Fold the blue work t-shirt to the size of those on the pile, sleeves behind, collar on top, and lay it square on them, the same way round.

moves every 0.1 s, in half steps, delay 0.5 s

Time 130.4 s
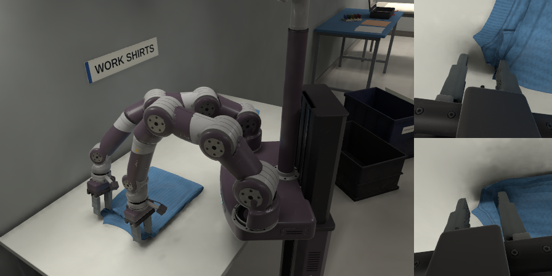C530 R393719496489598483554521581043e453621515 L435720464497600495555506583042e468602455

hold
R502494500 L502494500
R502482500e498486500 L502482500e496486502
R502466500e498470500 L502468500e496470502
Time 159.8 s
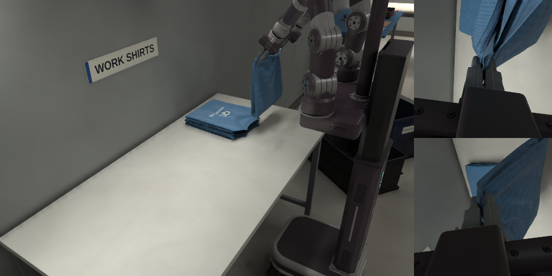C530 R585628690452582532568557454009e650542628 L554628647453582533567558454008e594546570

R464496510502500506500 L464496510504500504497
R460496511502500504500 L462496511504502504497
R456496513504502504500 L458494513502502504500
R452496515504502506500 L452494515502500506497
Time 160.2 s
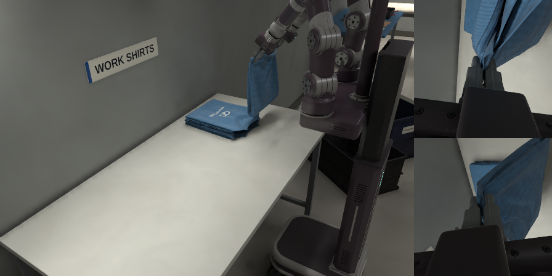C530 R580628691451581533566559454009e648542630 L549628649451580533566559455008e593547571

R450496517504500506500 L448496517504500506500
R446496517504500506500 L448496519506500506497
R444496519504500508500 L444494519504500506500
R442494519504502508500 L442494519504500508497
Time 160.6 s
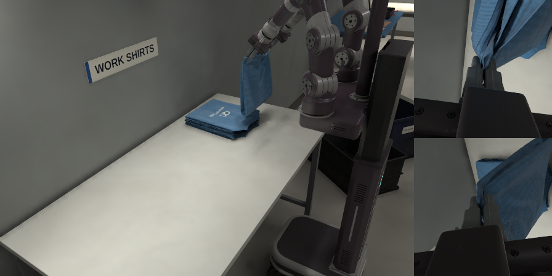C530 R572628694449579535565562456009e643543634 L541628651449579535565562455008e590548574

R440494519504502506500 L440494521506502508500
R438496521506500506500 L440496523506502506497
R436496523506500508500 L438496523504500508497
R436496523504500508500 L436494523504500508497
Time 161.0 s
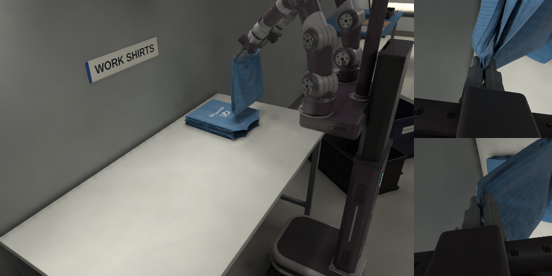C530 R562628698447576536563564457009e635544640 L530627655447576537563565457008e585550578

R436496523504502508500 L438496523506500508497
R436496523506502508500 L438496523506500508497
R436500523506500508500 L438496525506500508497
R438500523506500508500 L438498525506500508497
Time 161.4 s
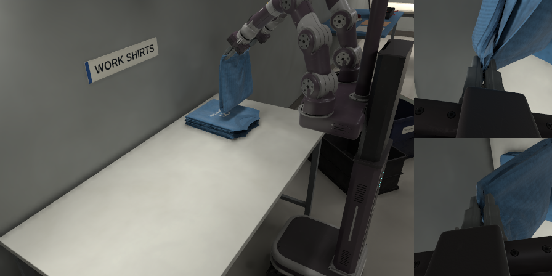C530 R546628704443572539560569459009e626548646 L515627661444573539560569459008e579554584

R442500525506502508500 L440500523504502508500
R444502523504502508500 L444500523504502506500
R446502523504502506500 L446502523506500506500
R448502523506500506500 L448502521506500508500
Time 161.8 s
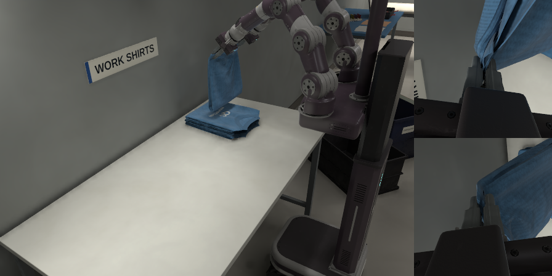C530 R532628710440568541556573461009e617553651 L501627667440568542556573461008e572559589

R452502523506500508500 L450502521
R456502521 L454502519504500506500
R460502519504500506500 L458502519504502506500
R464504516504500506500 L462502517504502506500
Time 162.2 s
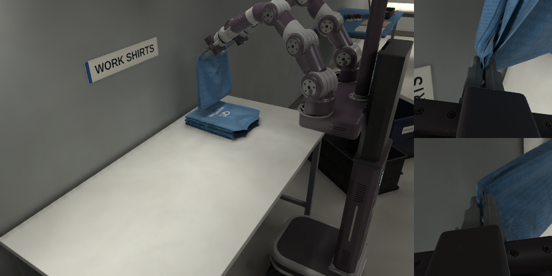C530 R520629715438565543553576462009e608560655 L489628672438565543553576462008e564566594

R466502514504502506500 L466502514504500506500
R470500512 L470500512504500506500
R476500512502500504500 L474500510
R480502510502500504500 L478502508502500504500
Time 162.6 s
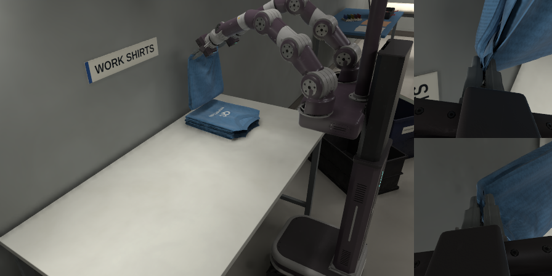C530 R507631720435561545550579465009e600569659 L476629677435561545550579465008e557574599

R484502508502500504500 L482500506
R486498504 L486500504502500502500
R488498504502500502500 L490500502502500502500
R492500502502500502500 L492498502
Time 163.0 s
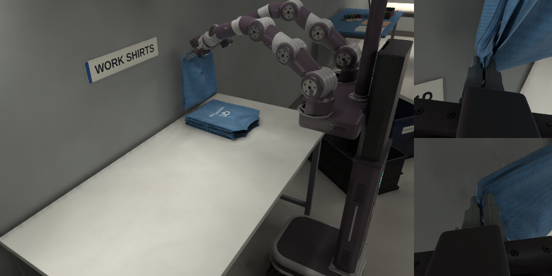C530 R499632724434559547548581466009e595576661 L468630681434558547547581466008e552583602

R496498502 L496498502502500502500
R498498500 L498498500
L500498498
R500496498
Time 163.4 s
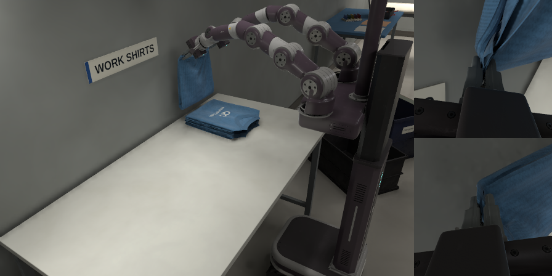C530 R495633726433557547546582467009e592582663 L464631683433557547547582467008e549589603

hold
hold
R504498498502500502500
hold
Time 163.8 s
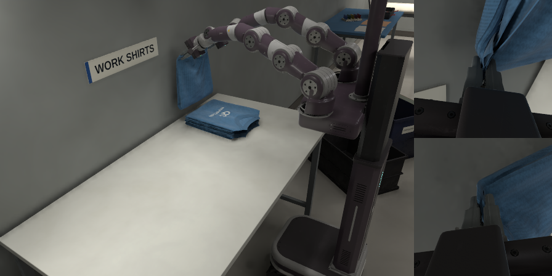C530 R493633727433557548546582467009e590584664 L463631684433556548546583468008e548593604

L504496496
L506496494
R502496496
hold
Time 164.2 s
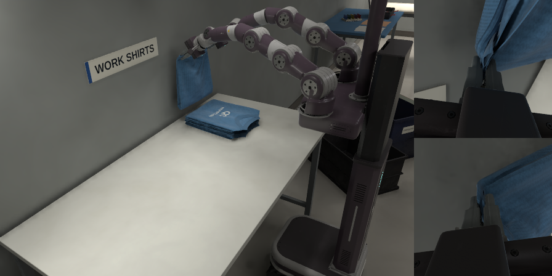C530 R493633727433557548546582467009e590585664 L462631684433556548546583468008e548593604

hold
hold
hold
hold
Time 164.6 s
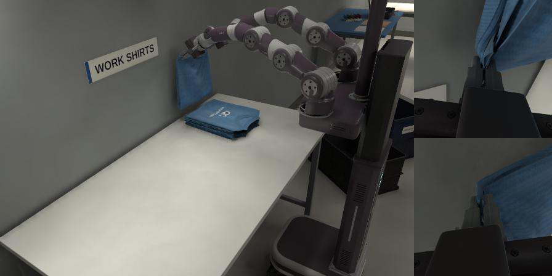C530 R493633727432556548546583468009e590584664 L463631683432556548546583467008e548592604

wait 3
R502504498 L502504496
R502510496498502500500 L502512496
R504514494 L502516494
R504516494 L504516492
R504518494500500500500 L506518492500502500500
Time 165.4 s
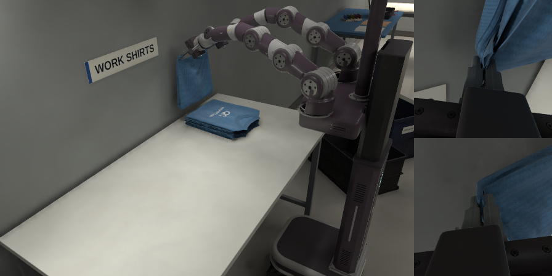C530 R493633726432556548546583468009e590584664 L463631683433556548546583467008e548592604

R506518492500500498500 L506518492498502498500
R508518492498500498500 L508518490498500498500
R510516492498500498500 L510518490498500498500
R512516490498500498500 L514518490498500498500
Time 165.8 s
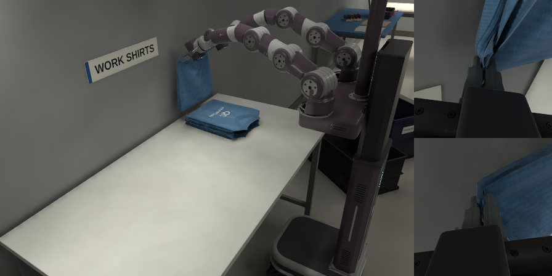C530 R493636726433557548546582467009e590585664 L463634683432556548546583467008e548592604

R514516488498500496500 L516516488498500496500
R520516486496500496500 L520514484498500496500
R524516482496502496500 L524516482496500496500
R526514482496502494500 L528516482496500494500
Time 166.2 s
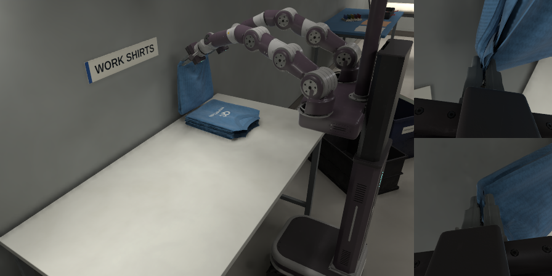C530 R494641725434558547547581466009e590586664 L464639682434558547547581466008e548592604

R528516480496500494500 L530516480496500494500
R528518480496500494500 L530518478496500494500
R526520480496500494500 L528520480496500494500
R526522480496500494500 L526522480494500494500
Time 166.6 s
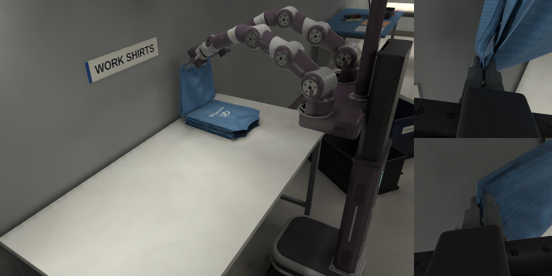C530 R497645723435561545550579464009e590584663 L467643679435561546550579465008e549590603

R526522482496500494500 L526522480494500494500
R526522480496502494500 L528522480496500494500
R526522480496502494500 L530524480496500494500
R526524480494500494500 L528524480496500494500
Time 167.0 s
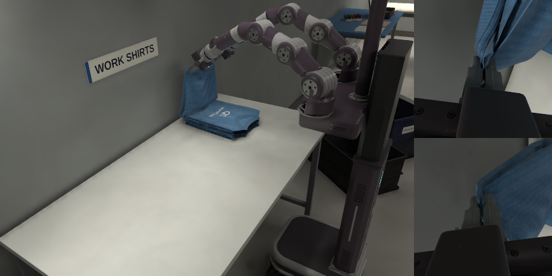C530 R503649719438566544553575462009e592581662 L473648675438565544553576462008e551585601

R528528480494500492500 L528528478496500492500
R528528480496500492500 L528528480494500494500
R528526478496500494500 L530526480494500494500
R528526478494500494500 L530526480496500492500
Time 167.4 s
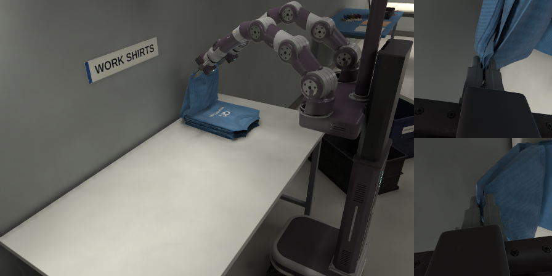C530 R508655715442570542557572459009e594579661 L478653672442570542557572460008e553582600

R528526478494500492500 L530528478496500492500
R528528478494502492500 L530528480494500494500
R528528478496502492500 L530528480494500494500
R528528480496500492500 L530528478494500492500
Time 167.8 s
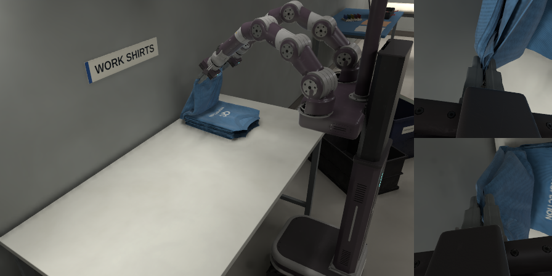C530 R514661711445574539561567457009e594578660 L484659668445574539560567457008e554581600

R528528480494500492500 L528528478494500492500
R528530478494500492500 L528530480494500492500
R526528478494500492500 L528530480494500492500
R526528478494500492500 L528530480494500492500
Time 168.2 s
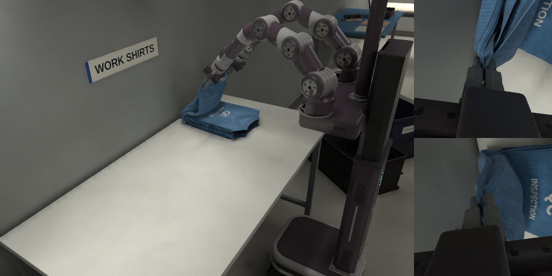C530 R519666708449578536563563454009e595577660 L489665664448577537563563455008e556580599

R526528480494500492500 L528528480496500492500
R526528480494500492500 L528528480494500492500
R526528480494500492500 L526528482494500492500
R524528482494500492500 L526530482494500492500
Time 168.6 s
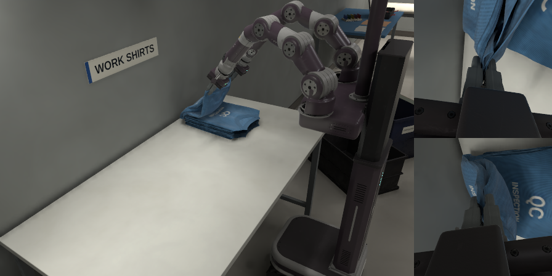C530 R525674703454583533567556452009e595578659 L496673660454582533567557452008e556580599

R524528482494500492500 L524528482494500492500
R524528482496500492500 L524528482494500492500
R524528482496500492500 L524528482496500492500
R522526482494502492500 L522528484496500492500
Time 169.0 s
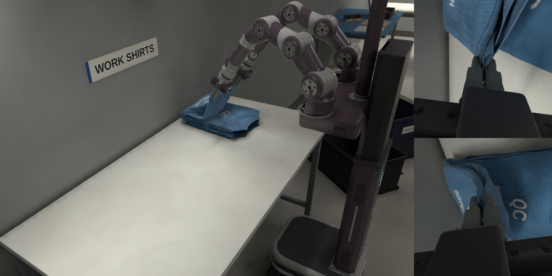C530 R531680700459587529571550450009e595578660 L501679656459586529570551450008e557581600

R520526482494500492500 L522526484494502492500
R520526484496500492500e488510504 L522526484494500494500
R520524484496500494500 L520524486496500494500
R520524484496500494500 L520524486496500494500
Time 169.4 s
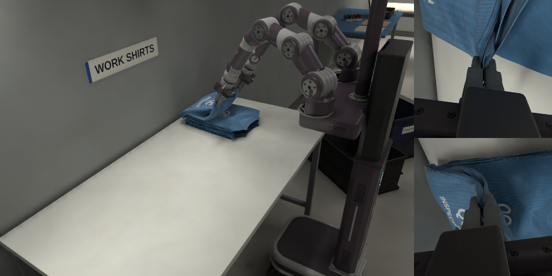C530 R535687696464590525573544448009e594580660 L506686652464590525573544448008e556583601

R518522486496500494500 L520524484496500494500
R518520484496500494500 L520522484496500494500
R518518486496500494500 L518520486496500494500
R518518486496500494500 L518518488496500494500
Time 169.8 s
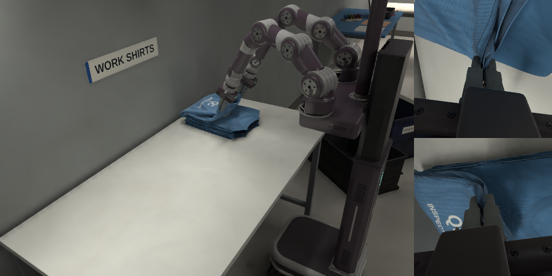C530 R539692694469592522575538447009e592582661 L510692649468592522575539447008e556585602

R516518486496500496500 L516518488496500494500
R516516488496500496500 L516516488
R514514490496500494500 L516516488498500496500
R514514488 L514514490496500496500
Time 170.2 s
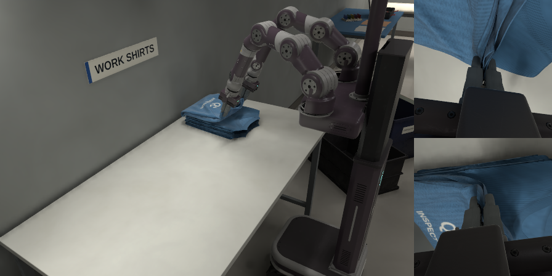C530 R543698691473594519577533446009e591584661 L514698646473594519577533445008e555587603

R512512490498500496500 L512512490496500496500
R510508492 L512510490
R510508492498502498500 L510510492498500498500
hold
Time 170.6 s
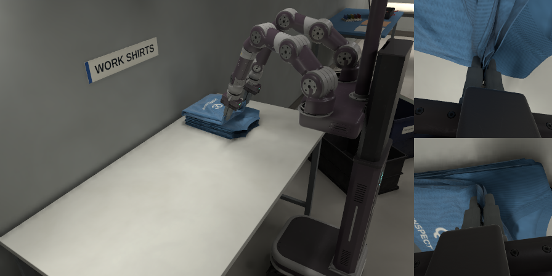C530 R546702689476596516578529445009e590586662 L517702644476595517578530445008e555589604

L504500496500500498500
R504500496
hold
hold
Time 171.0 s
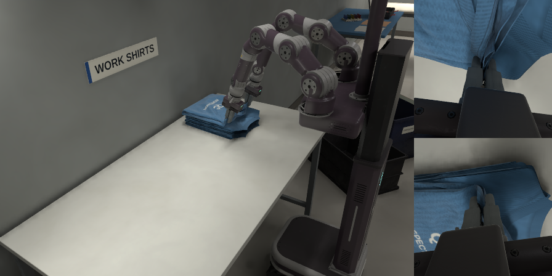C530 R548705687478596515579527444009e589588662 L519705643478596515578527444008e554590605

hold
R502500496500500498500
hold
hold
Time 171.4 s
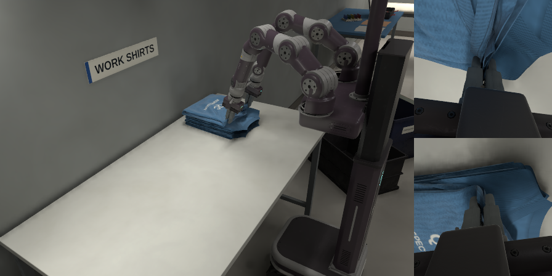C530 R549705687478596515578526444009e589588662 L519705643479596515579526444008e554590605

hold
hold
hold
hold
hold
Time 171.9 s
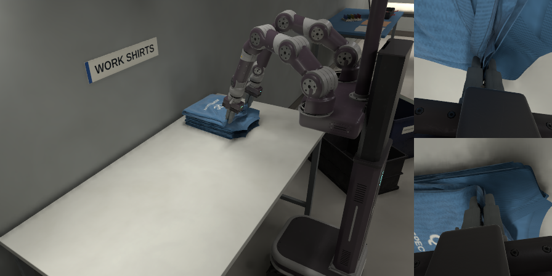C530 R549705687479597515578526444009e589588662 L519705643479596515579526444008e554591605

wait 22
R506500496500498498500 L504498496
R508500496500498496500 L508498494
R508500494 L510498494
R510498494 L510498494
R512498494 L510498492
R512500492 L512500492
R512500492 L514500492
R512498492 L512498492
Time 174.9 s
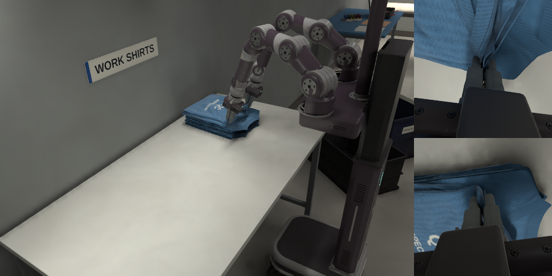C530 R549705687479597515579526445009e589588662 L520705642479597515579526444008e554590605

R512500492 L512498492
R510500492 L512500492
R510498494 L510500494
R508498494 L508498496
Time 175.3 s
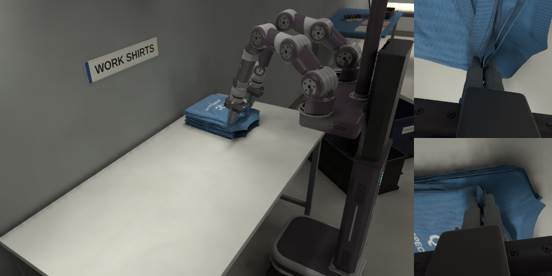C530 R551705685480597515579525445009e590587662 L522705641479596515579526444008e555590605

L506500496
R504500496
hold
hold
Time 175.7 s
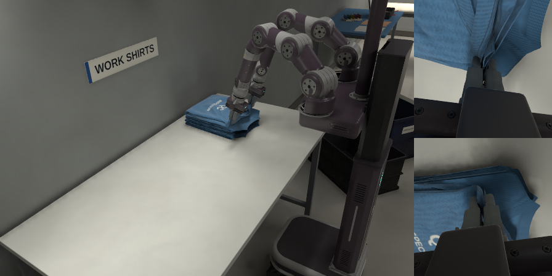C530 R553705685480597515579525445009e591587661 L524705640479596515579526444008e556589604

R508502494498500498534 L508500492496498496534
R512504490496500496500 L514500490494498494500
R514504488496500494500 L516502490494500492500
R512500490496500494500 L514502490496500492500
R514502490496500494500 L512500490496500494500
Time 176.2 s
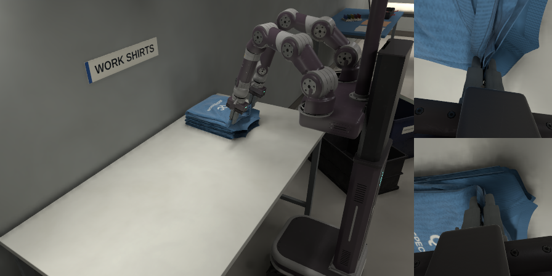C530 R553705684480597515579525444009e591586661 L524705640479596515579526444008e557589604

R514502488496500494500 L514500490496500494500
R514502488496500494500 L514502490496500494500
R512500490496500494500 L514502490496500496500
R512500490496500494500 L514502490496500496500
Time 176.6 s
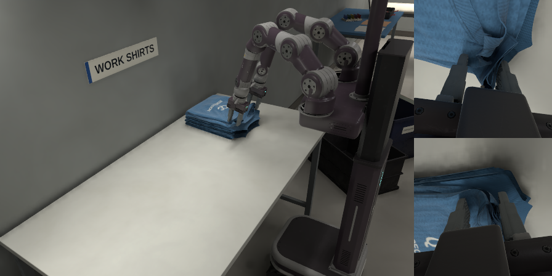C530 R555706683482598513580522444043e590586662 L526705639483598512580521444042e556588605

R512502488496500496500 L514502490496500494500
R514502488496500496500 L514502490498500494500
R514502490498500496500 L514502488498500496500
R514502490498500496500 L514502488496500496500
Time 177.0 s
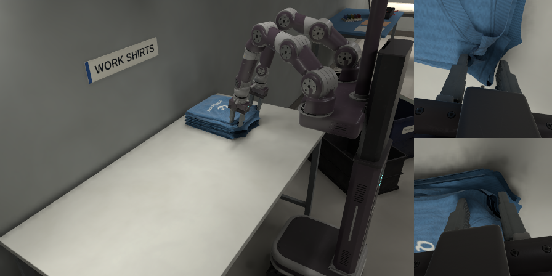C530 R558706681487599510581516443043e590586662 L529706637487599509581516443042e556588605

R514502490498500496500 L514500490496500496500
R514500490498500496500 L514500490498500496500
R514500490496500496500 L514500490
R514500488 L514500490498500498500
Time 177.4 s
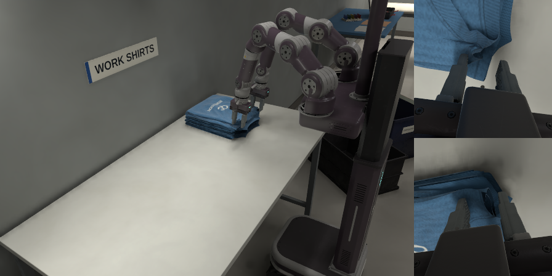C530 R561707679490599507581512443043e590586662 L532707635491599506581511443042e556588606

R516500488498500496500 L514500490498500496500
R516500490 L514500488498500496500
R514500490498500498500 L514500488498500498500
R514500488498500498500 L514500490498500498500
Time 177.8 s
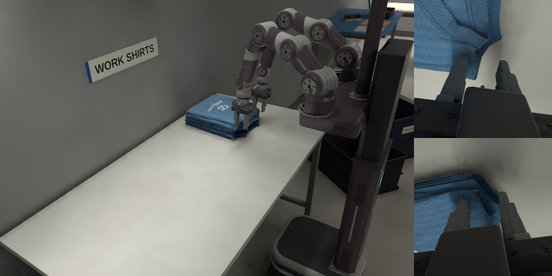C530 R563708677494600505582508443043e590586662 L534707633494600504582507443042e556588606

R516500490498500496500 L514500490498500496500
R514500490 L514500490
R514500488498502498500 L514500490498500498500
R516500488498500498500 L516498490
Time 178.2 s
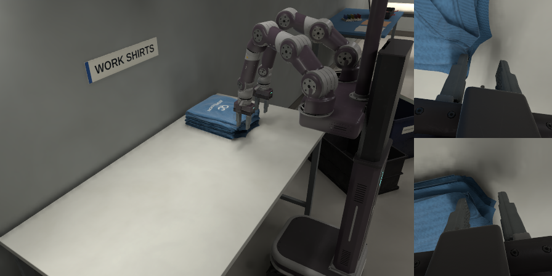C530 R566708675496600503582505443043e590586661 L537708631496600502582504442042e557587606

R514500490498500498500 L516498488498500498500
R514498490 L516500488
R514498490500500498500 L514500490
R510498492 L510498492
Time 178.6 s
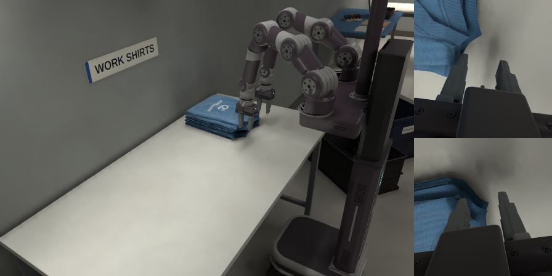C530 R569708673498600502582503443043e590585661 L540708629498600501582502442042e557587606

L504498496
hold
hold
hold
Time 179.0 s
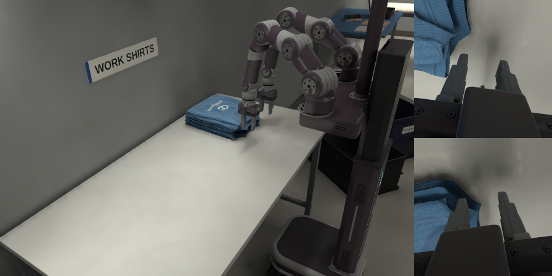C530 R572709671499600500582501442043e590585661 L543708627499600500582500443042e558586606

hold
L500498500
hold
L500500500
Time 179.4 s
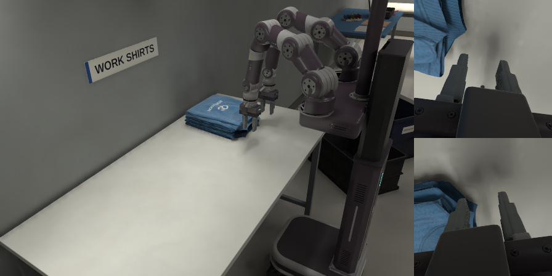C530 R574709670500600500582500442043e590584661 L544708626500600499582500443042e559586606

hold
L500498498
hold
R500496498 L502496498
R500492498 L502492498
